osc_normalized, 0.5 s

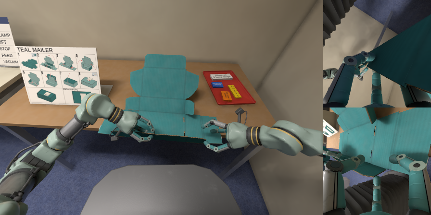R 393 -199 865, 46 62 -64, -38 -52 -77, 60, tips 0 -38 147, 32 19 146, -33 19 147. L 400 42 857, -8 -75 -66, 54 52 -65, 0, tips 0 4 145, 11 -6 144, -4 -4 146. Base. Head -1 47. Camera 103 -2 1340, 68 -1 -73, -1 -100 0

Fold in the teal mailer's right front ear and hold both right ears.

[0.366, 0.303, 0.015, 0.000, 0.000, 0.000, 0.16, 0.000, 0.000, 0.000, 0.000, 0.000, 0.000, 0.000, 0.000, 0.000, 0.002, 0.001, -0.001, 0.000, 0.000, 0.000, 0.53, 0.000, 0.000, 0.000, 0.000, 0.000, 0.000, 0.000, 0.000, 0.000, 0.000, 0.000, 0.000, 0.000, 0.000]
